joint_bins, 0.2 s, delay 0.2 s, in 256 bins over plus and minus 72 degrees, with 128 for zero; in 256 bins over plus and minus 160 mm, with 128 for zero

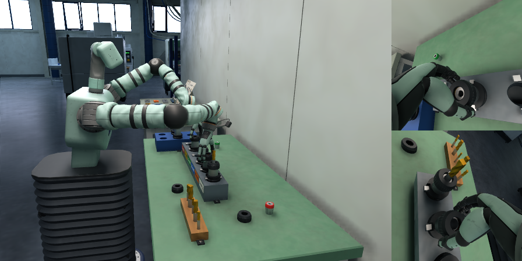R joints 93 47 -79 81 148 -134 -119, 527 -179 142, 19 17 -97, -72 -65 -26, 60, tips 13 3 105, 20 75 105, 5 76 105. L joints 129 39 -128 98 117 -64 129, 529 110 143, -20 -16 -97, -76 -59 26, 60, tips 12 -3 104, 20 -75 105, 5 -76 105. Torso joints 223. Camera 239 -1313 576, 19 95 -26, 98 -20 1

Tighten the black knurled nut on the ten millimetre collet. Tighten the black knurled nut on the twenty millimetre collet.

129 128 128 127 129 128 129 157 128 133 128 128 122 128 128 122 128 128 129 129 129 127 129 126 156 128 123 128 128 133 128 128 134 128 128
